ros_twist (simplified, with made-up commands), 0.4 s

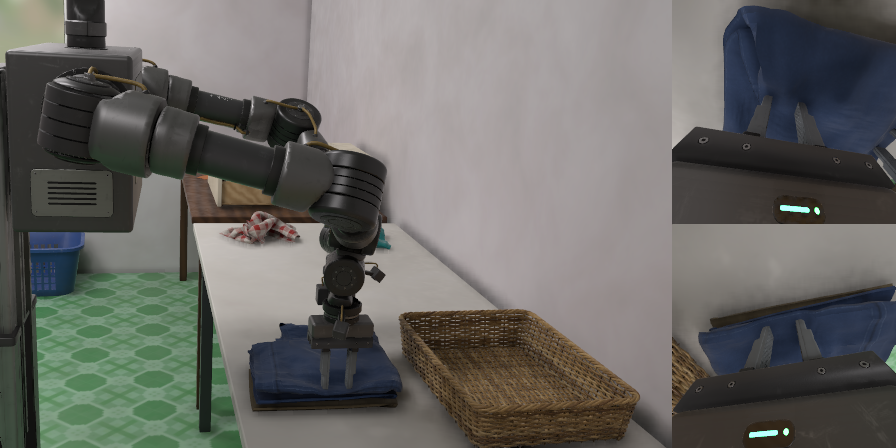R 487 -105 48, 0 0 -100, -100 0 0, 33. L 523 84 51, 0 0 -100, -3 -100 0, 33. Base. Camera 194 -1361 666, 21 95 -24, 98 -20 6

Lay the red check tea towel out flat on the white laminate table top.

right_twist: {linear: {x: -0.006, y: -0.009, z: 0.113}, angular: {x: 0.01, y: 0.00, z: 0.04}}
right_gripper: {position: 0.041}
left_twist: {linear: {x: -0.009, y: 0.021, z: 0.105}, angular: {x: 0.00, y: 0.00, z: 0.01}}
left_gripper: {position: 0.041}
cmd_vel: {linear: {x: 0.000, y: 0.000}, angular: {z: 0.000}}
